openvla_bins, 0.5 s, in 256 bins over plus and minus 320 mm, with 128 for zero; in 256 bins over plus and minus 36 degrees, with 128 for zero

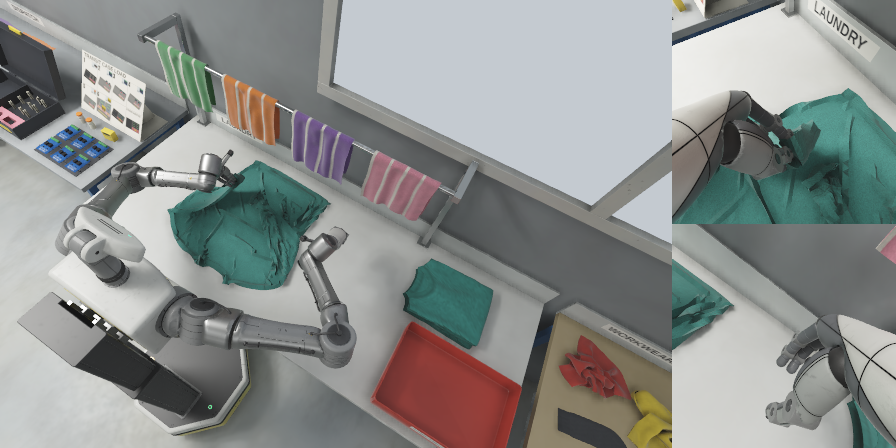R -14 85 1464, -7 47 88, 53 -73 43, 47, tips 13 19 134, 25 82 135, 7 82 135, -11 83 132. L -448 -191 1595, 45 42 79, 71 37 -60, 0, tips 20 -56 130, 29 -67 138, 6 -47 130, -11 -52 131. Base. Camera 1461, 11 -53 -84

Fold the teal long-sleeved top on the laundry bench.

128 128 128 128 128 128 117 128 128 128 128 128 128 128 128 128 128 128 128 155 153 138 126 122 118 0 128 128 128 128 128 128 128 128 128 128 128 128 128 128 128
